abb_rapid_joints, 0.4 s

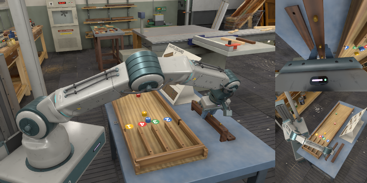R joints -8 61 43 63 -12 64 -84, 591 395 929, -22 37 -90, -85 -52 0, 24. Torso joints 519. Base. Camera 559 -444 1419, -30 86 -42, 95 32 -3
MoveAbsJ [-8.2,61.2,42.7,63.2,-12.1,63.7,-84.1], vmax, fine, tool0;
g_MoveTo 23.6;
Set_torso [519.1];
Set_base [0.0,0.0,0.0];

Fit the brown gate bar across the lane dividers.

MoveAbsJ [0.3,48.0,38.8,79.6,-5.5,48.8,-64.4], vmax, fine, tool0;
g_MoveTo 0.4;
